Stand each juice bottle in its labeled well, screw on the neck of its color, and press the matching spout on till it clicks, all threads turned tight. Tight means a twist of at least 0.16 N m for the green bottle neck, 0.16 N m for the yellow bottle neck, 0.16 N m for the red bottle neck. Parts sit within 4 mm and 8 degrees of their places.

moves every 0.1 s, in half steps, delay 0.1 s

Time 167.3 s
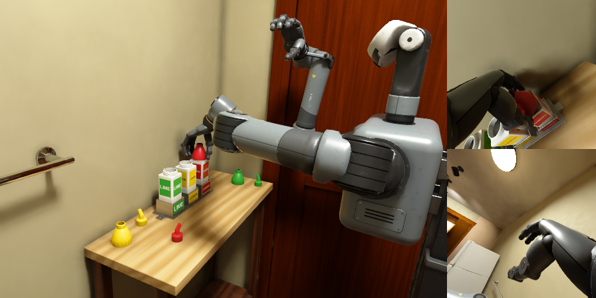C516 R542489479453532418473406479068t517504624i527589625m506589625r484589621e576586520 L478592531501600501591499459058t517491623i527416625m506416625r484416621e508543429

L503502499498448499500
L503502499498480499500
hold
hold
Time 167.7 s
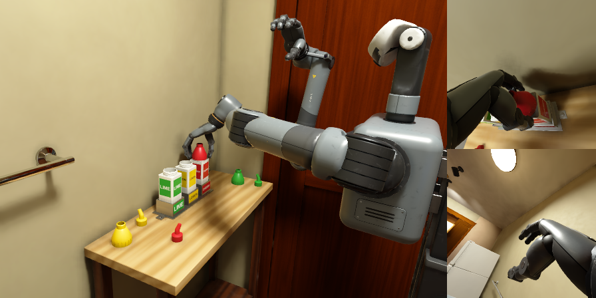C516 R543489479453532418473406479068t517504624i527589625m506589625r484589621e576586520 L478592532501600501600499498058t517491623i527416625m506416625r484416621e516544439

hold
hold
L501498503499502502500t500494500i500505500m500505500r500505500
hold
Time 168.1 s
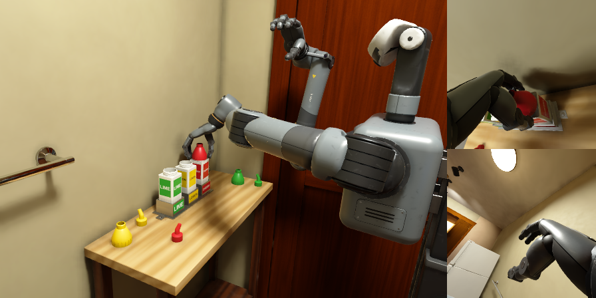C516 R542489479453532418473406479068t517504624i527589625m506589625r484589621e576586520 L478592532501600501600499498058t517491623i527416625m506416625r484416621e517544439

L500498500500504500500i500505500m500506499r500505500
L500498500500510500500t501494500m500502499r500505500
L498500499500538500500t502480497i499510499m500505499
L501500498500570500500t503467492i499517497m500509498e446490432
